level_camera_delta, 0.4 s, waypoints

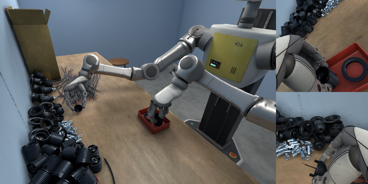R -263 422 549, 27 79 -55, -90 0 -44, 17, tips 15 27 134, 16 71 135, 7 48 67, -11 46 60. L 103 399 471, 0 100 0, 85 0 52, 31, tips 15 -27 134, 26 -74 135, 7 -75 135, -11 -47 60. Camera 455, 2 51 86, 100 -4 0

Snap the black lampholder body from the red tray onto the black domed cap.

R514486514494489498485t504539485i508461482m500500500r500500500 L474464516499513514485t502470491i498515495m499516494r500501500
